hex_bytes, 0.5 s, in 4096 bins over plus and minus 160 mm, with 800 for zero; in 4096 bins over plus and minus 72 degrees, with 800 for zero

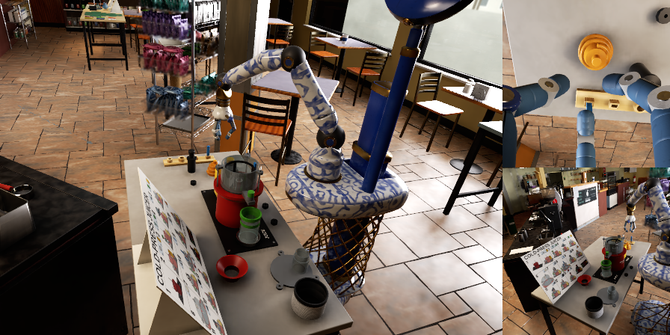R -77 671 1447, 0 100 0, -100 0 8, 36, tips 0 -26 147, 22 13 147, -23 13 147. Base. Camera 878, 4 50 87, 100 -9 0

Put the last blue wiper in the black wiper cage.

3AEA7DAF080980D60EBEF800800800800800800800800800800800800
